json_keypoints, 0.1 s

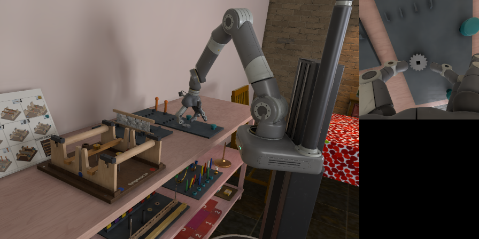R 392 -415 39, 12 -12 -99, -70 -72 0, 51, tips 0 -38 160, 30 124 157, 0 36 163, -30 124 157. Base. Camera 374 1137 543, 4 -95 -30, -99 -6 9
{"arm": {"points": [376.6, -400.8, 157.5, 416.2, -389.4, 39.4, 366.8, -440.3, 39.2], "thumb": [0.0, -38.1, 160.0], "index": [30.3, 124.3, 157.3], "middle": [0.0, 36.1, 162.6], "ring": [-30.3, 124.4, 157.2]}, "base": [0.0, 0.0, 0.000]}

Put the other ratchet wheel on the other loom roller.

{"arm": {"points": [377.2, -400.3, 153.4, 416.9, -388.8, 35.3, 367.3, -439.9, 35.1], "thumb": [0.0, -38.2, 160.0], "index": [30.3, 123.5, 157.4], "middle": [0.0, 36.2, 162.5], "ring": [-30.3, 123.7, 158.0]}}
